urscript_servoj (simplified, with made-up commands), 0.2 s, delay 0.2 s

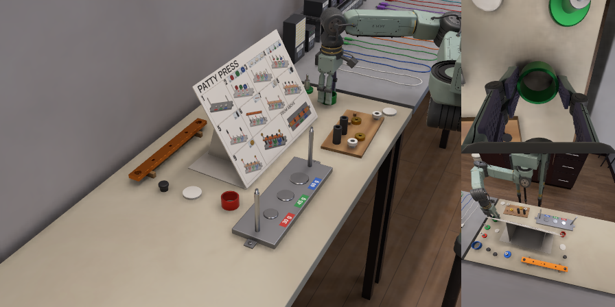R joints 82 100 -80 114 -76 95 -146, 627 -173 888, 0 0 -100, 0 -100 0, 51. Torso joints 607. Base. Camera 51 1339 1756, 44 -70 -56, -86 -51 -4
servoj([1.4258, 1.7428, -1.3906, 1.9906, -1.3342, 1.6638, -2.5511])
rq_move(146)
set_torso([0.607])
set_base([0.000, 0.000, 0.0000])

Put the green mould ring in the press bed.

servoj([1.3812, 1.8321, -1.2726, 1.9754, -1.2132, 1.7292, -2.4802])
rq_move(153)
set_base([0.000, 0.000, 0.0001])
